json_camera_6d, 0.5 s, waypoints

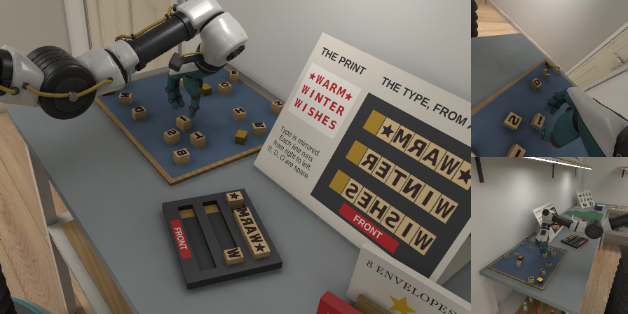R -112 -111 1089, -5 80 60, -68 -47 56, 32, tips 15 23 124, 24 70 125, 6 70 125, -10 40 66, -22 39 60. Base. Camera 635, 6 -80 -60
{"arm": {"position": [-0.112, -0.111, 1.089], "rotation": [-0.734, 0.377, -0.565, -0.677, -0.473, 0.563], "gripper": 0.032, "thumb": [0.015, 0.023, 0.124], "index": [0.024, 0.070, 0.125], "middle": [0.006, 0.070, 0.125], "ring": [-0.010, 0.040, 0.066], "little": [-0.022, 0.039, 0.060]}, "base": [0.000, 0.000, 0.000]}

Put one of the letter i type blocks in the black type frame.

{"arm": {"position": [-0.117, -0.089, 1.103], "rotation": [-0.734, 0.378, -0.565, -0.677, -0.473, 0.564], "gripper": 0.033, "thumb": [0.015, 0.023, 0.124], "index": [0.024, 0.071, 0.125], "middle": [0.006, 0.071, 0.125], "ring": [-0.010, 0.040, 0.066], "little": [-0.022, 0.039, 0.059]}, "base": [0.000, 0.000, 0.000]}
